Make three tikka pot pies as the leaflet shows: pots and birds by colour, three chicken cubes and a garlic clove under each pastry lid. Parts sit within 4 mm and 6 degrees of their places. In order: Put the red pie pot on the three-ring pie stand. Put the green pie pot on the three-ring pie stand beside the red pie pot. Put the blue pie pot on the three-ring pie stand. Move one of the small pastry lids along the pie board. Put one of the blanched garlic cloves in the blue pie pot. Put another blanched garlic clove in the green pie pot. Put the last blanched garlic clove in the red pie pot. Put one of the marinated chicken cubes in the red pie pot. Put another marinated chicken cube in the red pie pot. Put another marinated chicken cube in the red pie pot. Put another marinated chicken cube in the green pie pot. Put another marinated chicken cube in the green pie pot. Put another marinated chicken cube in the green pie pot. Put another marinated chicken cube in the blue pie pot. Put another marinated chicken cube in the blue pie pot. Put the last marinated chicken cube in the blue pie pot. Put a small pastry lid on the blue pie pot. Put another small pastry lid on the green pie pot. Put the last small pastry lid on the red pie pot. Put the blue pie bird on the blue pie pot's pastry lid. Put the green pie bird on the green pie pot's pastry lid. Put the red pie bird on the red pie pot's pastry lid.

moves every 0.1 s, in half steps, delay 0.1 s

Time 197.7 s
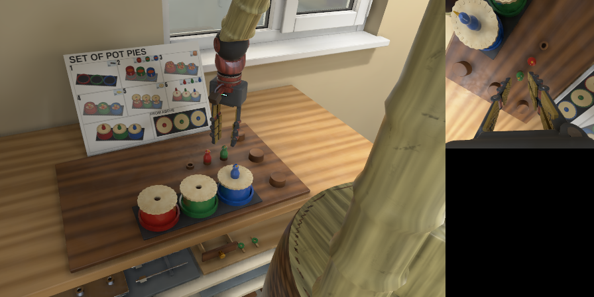C537 R513643451500600500409500541041e539492388

R502502501
R501510502
R501520502
R502526499
R502530499
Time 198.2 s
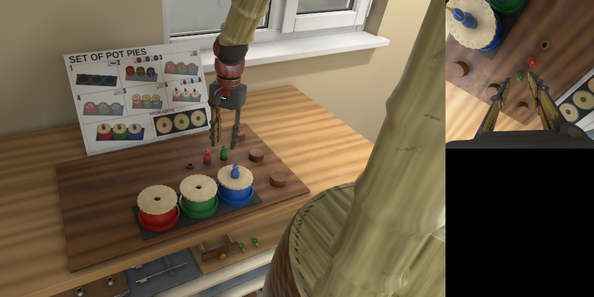C537 R512647451500600500409501541041e538495389

R503532497
R503528497
R503522497501498502480
R502512499
R502504499
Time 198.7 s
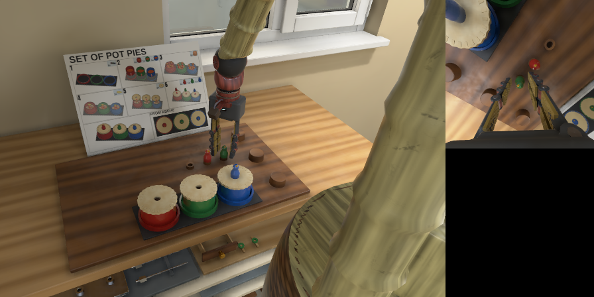C537 R512655451500600500408500540041e538501392

hold
hold
hold
hold
hold
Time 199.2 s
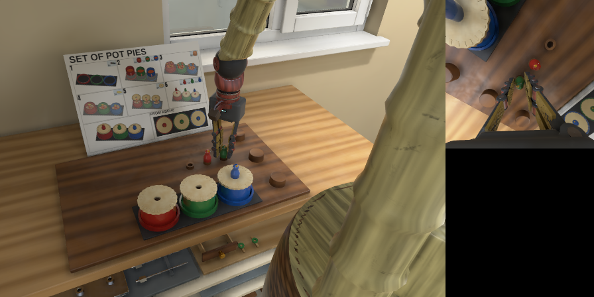C537 R512655451500600500408500540024e537501392

hold
R502482499
R504464499
R504440499
R502426493
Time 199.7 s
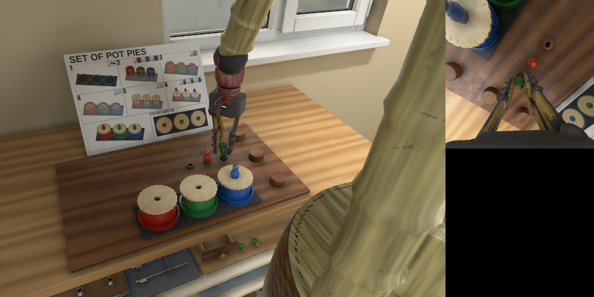C537 R512651451500600500408500540024e538499391

R497418484
R493422469
R484434448
R477446430
R473458418
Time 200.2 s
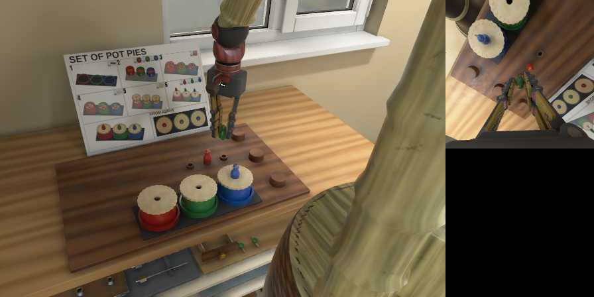C537 R510632443500600501408499540024e540483381

R472468414
R473484412
R471494413
R471506413498502501500
R471518413
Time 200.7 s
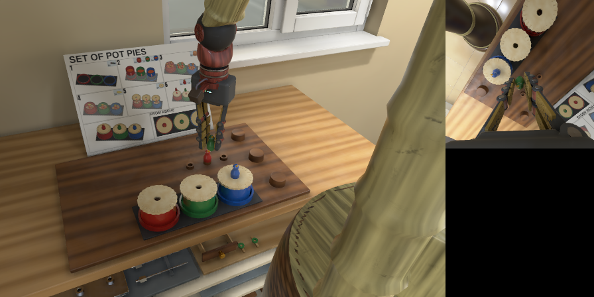C537 R502627420500600501409500541024e537474367

R476530420
R480536433
R487534452
R491524471
R498512486
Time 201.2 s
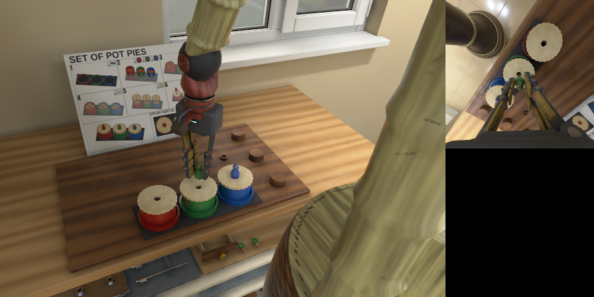C537 R496636403501600500409500541024e531475361

hold
hold
hold
hold
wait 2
R503502497e488504516
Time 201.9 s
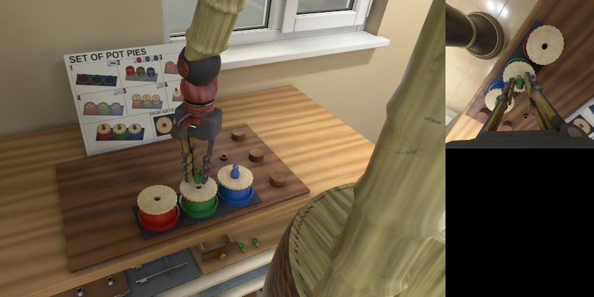C537 R496637402500600500409500541024e530476362

R505508496e486506515
R504518499e488514514
R505524496e490524514
R502514499
R502504499
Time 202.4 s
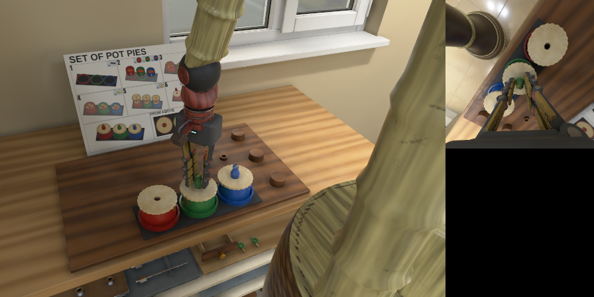C537 R496641402500600500409500541024e528478364

hold
hold
hold
R503498497500498500513
hold
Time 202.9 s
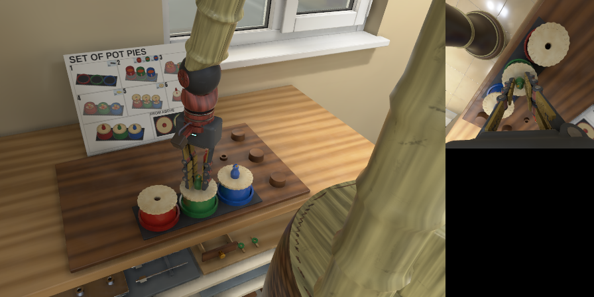C537 R496642402500600500409500541024e527479364

R502496499
hold
hold
hold
hold
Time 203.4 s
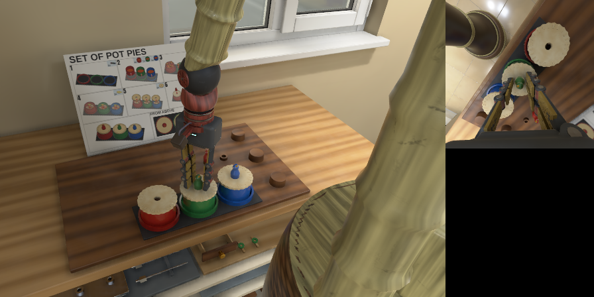C537 R496642402500600500409500540036e527479365

hold
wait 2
R503480497
R503460497
R502434499
R504424499500500500503
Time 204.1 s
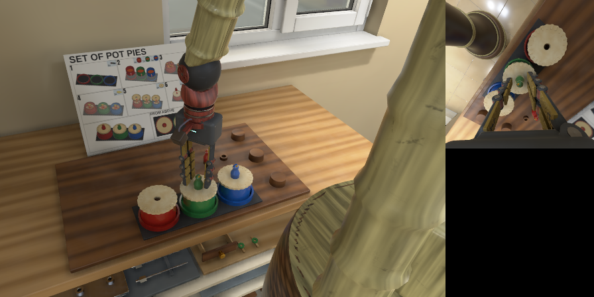C537 R496638402500600500409500540037e529476363

R504436507
R506460519
R507482552
R510498587
R514520609
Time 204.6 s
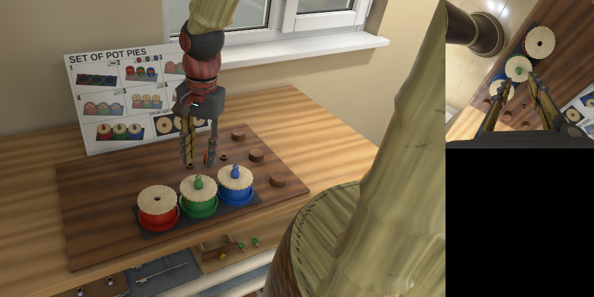C537 R497625407500600500408500540040e533469360

R515540619
R515560619
R514570609
R512558580
R509534552
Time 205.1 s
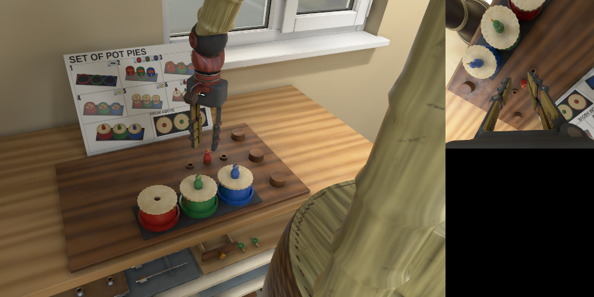C537 R499638437500600499409501540040e532485381

R505512524
hold
hold
hold
hold
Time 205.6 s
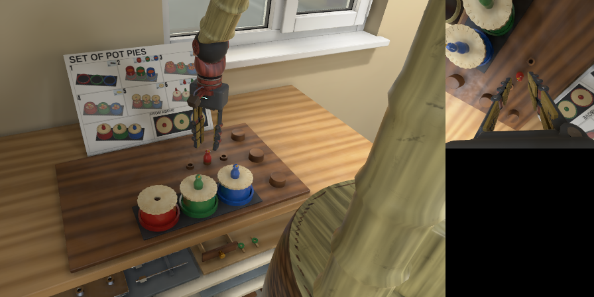C537 R500643444500600500408500540040e532491386

hold
hold
hold
hold
hold
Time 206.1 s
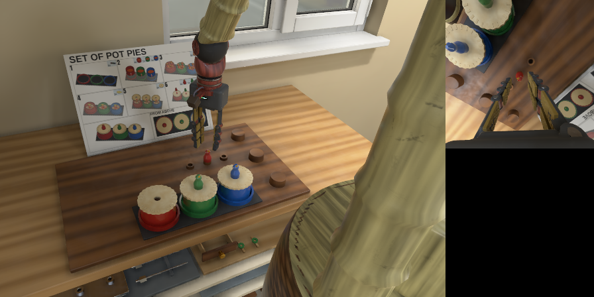C537 R500643445500600500409500540040e532491386

R504502501
R505506503500502500500
R504512501
R504516499
R503522497
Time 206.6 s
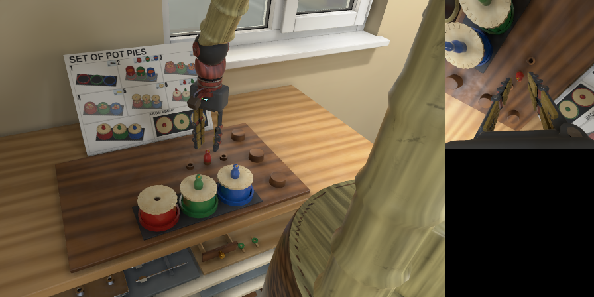C537 R500645445500600500409500541040e531492387

R502526499
R502528499
R502526499
R502520499
R503514497500500500481
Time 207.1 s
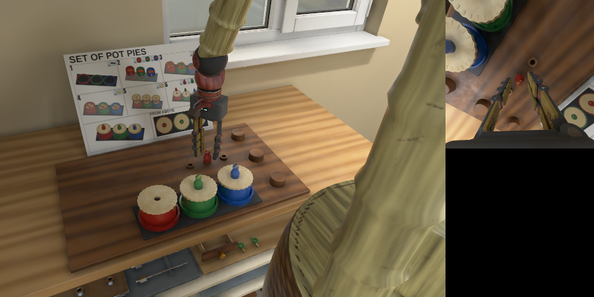C537 R500652445500600500409500541040e530498389

R502506499
R502502499
hold
hold
hold
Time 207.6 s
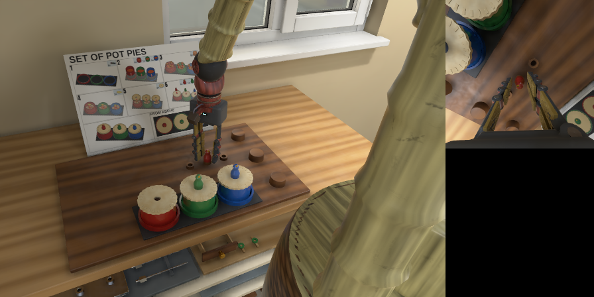C537 R500655445500600500409500541034e530500390

hold
hold
hold
R503480497
R503460497
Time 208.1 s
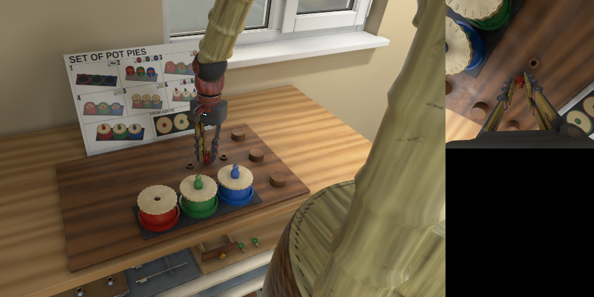C537 R500655445500600500409500541024e530500390

R497434490
R491418476
R476408449
R462412424
R452426404
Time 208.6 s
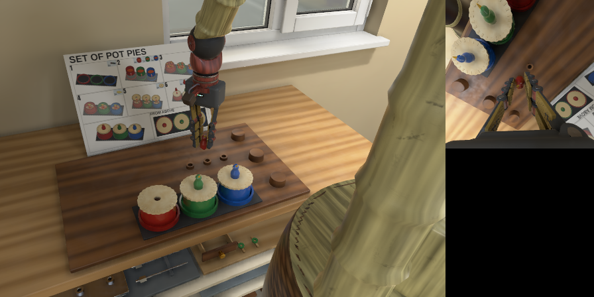C537 R496636438500600501409500541024e531486382

R447442395
R446466391
R446486391
R446502391
R447508395
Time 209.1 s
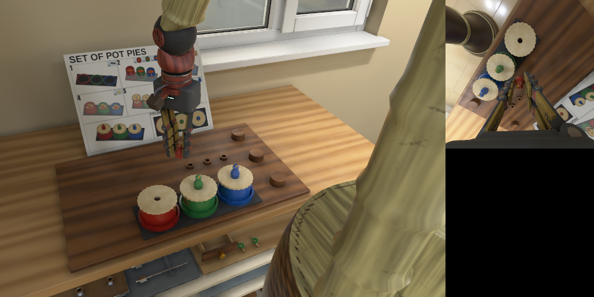C537 R482626410501600501409500541024e526473364

R455528405
R462544424499498502500
R479544452
R490530480
R500516494
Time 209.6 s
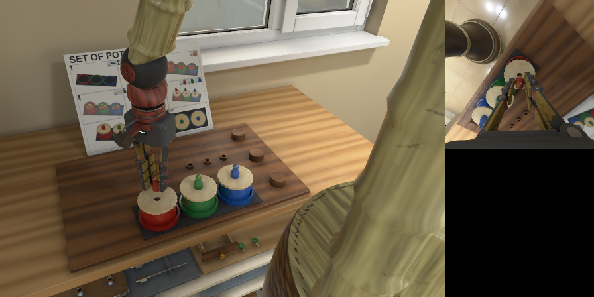C537 R472635391501600501408500540024e517476355

hold
hold
hold
hold
hold
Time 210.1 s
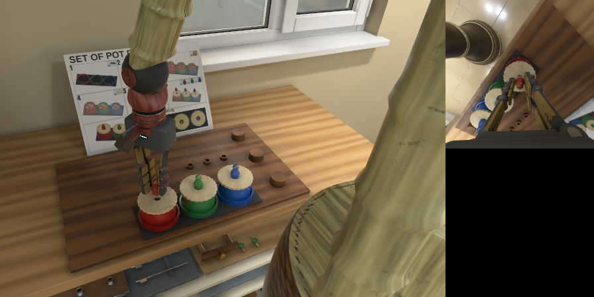C537 R472637390500600500408500540024e516477356

hold
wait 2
R504506499
R503516497
R503520497
R502516499
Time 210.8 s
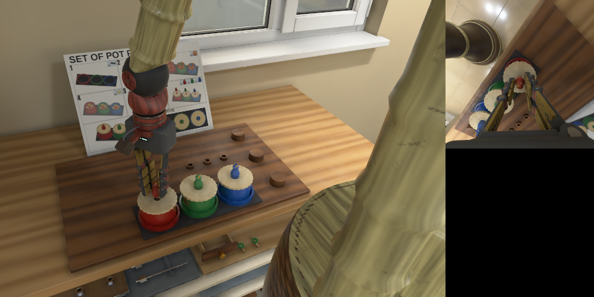C537 R473639390500600500409500540024e515479356

R501508502
R502502499
hold
hold
hold
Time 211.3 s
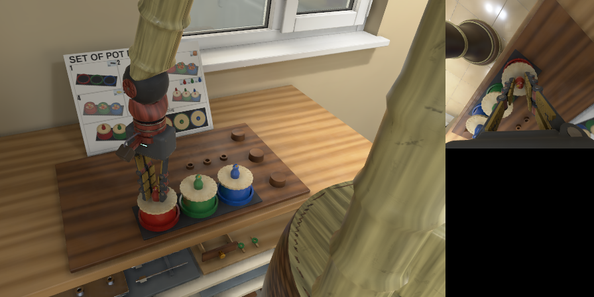C537 R472642390500600500409500540024e514481357

R502498499500502500513
hold
hold
hold
hold
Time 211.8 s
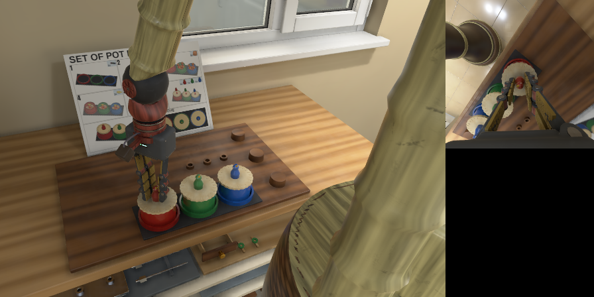C537 R472642390500600500409500541024e514481357

hold
hold
hold
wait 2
R504480499
R504460499
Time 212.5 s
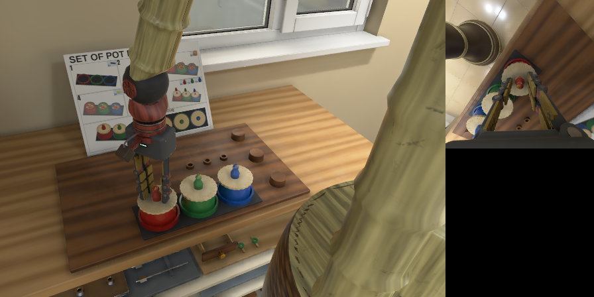C537 R472642390500600500409500541037e514481357

R502436499
R505420496500500500540
R510410484500500500540
R516410470500500500540
R526412446500500500540
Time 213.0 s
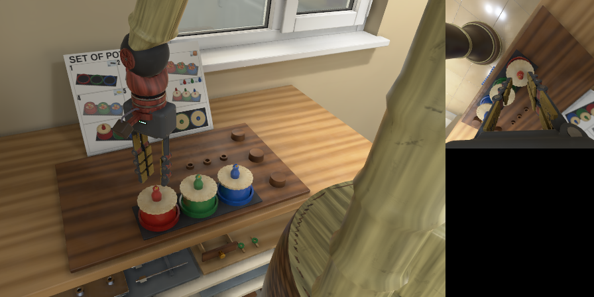C537 R473626389500600501409499541037e521470351

R535418429498500499540
R533436436498500499540
R522458456498500499539
R510480478
hold
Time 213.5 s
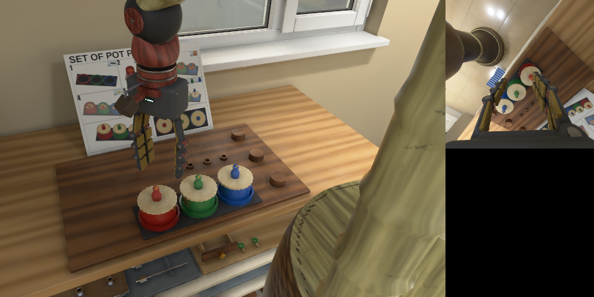C537 R480607375499600501409499541068e534456338

hold
hold
hold
hold
hold
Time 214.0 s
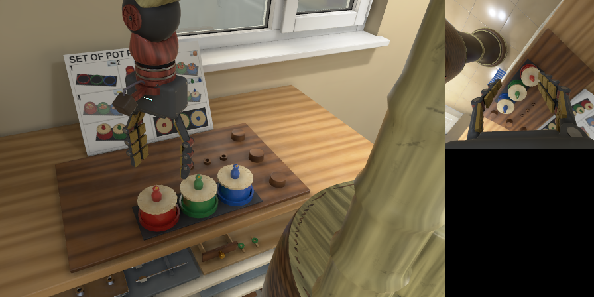C537 R480607375500600500409500541090e534455337

hold
hold
hold
R504496499
hold
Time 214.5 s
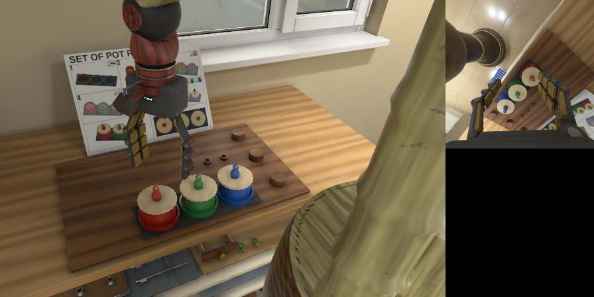C537 R480607375500600500409500541090e534455337

hold
hold
hold
hold
hold
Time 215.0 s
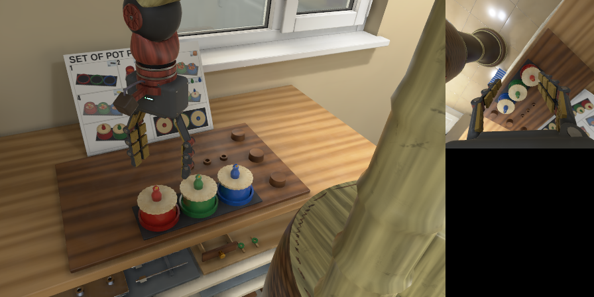C537 R480607375500600500409500541090e534455337

hold
hold
hold
hold
hold
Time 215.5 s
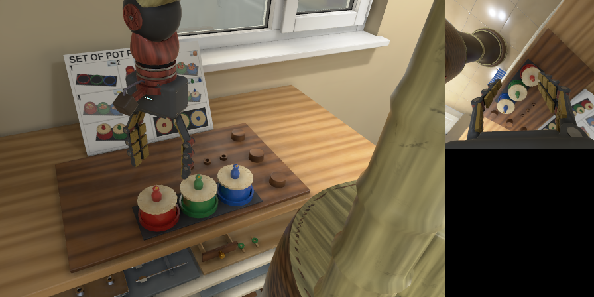C537 R480607375500600500409500541090e534455337

done
